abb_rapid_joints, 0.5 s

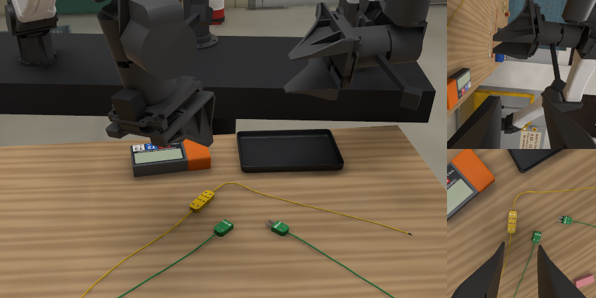R joints 34 55 39 80 78 65, 423 34 121, -4 22 -97, 51 84 17, 40. L joints -5 2 168 -75 8 -85, 348 165 175, 24 -97 -1, 18 3 98, 50. Camera 1001 91 483, -83 -3 -55, -4 100 0
T_ROB_R: MoveAbsJ [34.0,54.9,39.3,80.3,78.0,64.7], vmax, fine, tool0;
T_ROB_R: g_MoveTo 40.3;
T_ROB_L: MoveAbsJ [-5.5,2.5,167.7,-74.7,8.4,-84.7], vmax, fine, tool0;
T_ROB_L: g_MoveTo 49.9;

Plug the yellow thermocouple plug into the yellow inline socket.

Stop;
